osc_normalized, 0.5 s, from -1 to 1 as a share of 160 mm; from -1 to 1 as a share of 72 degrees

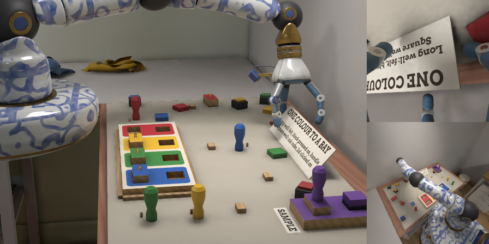R 693 6 53, 1 -34 -94, 84 52 -17, 99, tips 0 -57 147, 50 29 147, -50 29 146. Base. Camera 267 -1256 507, 12 94 -33, 99 -13 0

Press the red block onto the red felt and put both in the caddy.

[-0.016, 0.076, 0.001, 0.000, 0.000, 0.000, -0.40, 0.000, 0.000, 0.000, 0.000, 0.000, 0.000, 0.000, 0.000, 0.000, 0.000, 0.000, 0.000]
